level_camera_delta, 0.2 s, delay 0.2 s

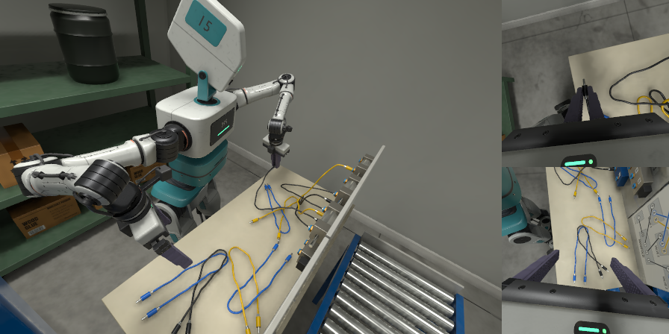R -122 513 352, 33 91 24, 59 0 -81, 128. L 226 679 971, 21 95 24, 74 0 -67, 13. Base. Camera 764, 8 59 80, 99 -14 0

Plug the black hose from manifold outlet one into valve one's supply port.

R500500500 L572447468500555499488 B500500500
